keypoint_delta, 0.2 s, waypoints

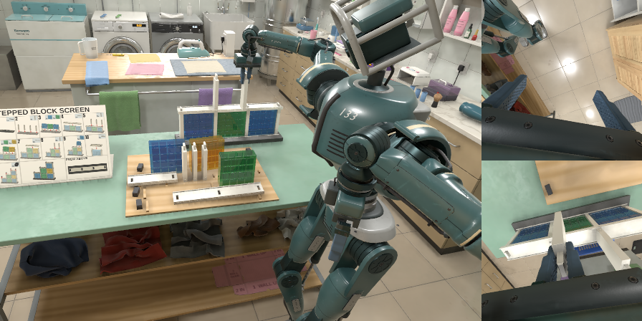R 55 506 1476, -4 99 13, -96 0 -27, 15. L 235 482 506, 0 100 1, -35 1 -94, 110. Base. Camera 855, 4 53 85, 100 -7 0

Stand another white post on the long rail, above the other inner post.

R514499549487500497515500506 L500501501501499499500500499 B500500500
